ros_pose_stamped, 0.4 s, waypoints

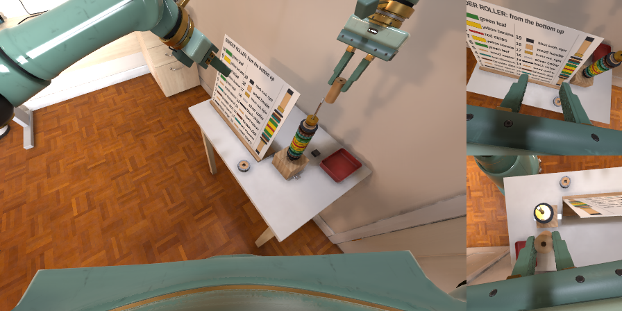R 510 -277 1059, -20 27 -94, 78 62 1, 24. L 580 12 1068, 35 -55 -76, -84 -53 0, 48. Base. Camera 147 -3 1329, 53 -2 -85, -5 -100 0
right_pose: {position: {x: 0.5098, y: -0.2774, z: 1.0587}, orientation: {x: -0.426, y: -0.888, z: -0.078, w: 0.152}}
right_gripper: {position: 0.0244}
left_pose: {position: {x: 0.5799, y: 0.0123, z: 1.0684}, orientation: {x: 0.822, y: -0.453, z: 0.304, w: 0.166}}
left_gripper: {position: 0.0485}
base: {forward: 0.0000, left: 0.0000, turn_left: 0.000}

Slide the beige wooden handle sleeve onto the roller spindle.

right_pose: {position: {x: 0.4813, y: -0.2525, z: 1.1206}, orientation: {x: -0.426, y: -0.888, z: -0.075, w: 0.155}}
right_gripper: {position: 0.0000}
left_pose: {position: {x: 0.5795, y: 0.0123, z: 1.0687}, orientation: {x: 0.822, y: -0.453, z: 0.304, w: 0.166}}
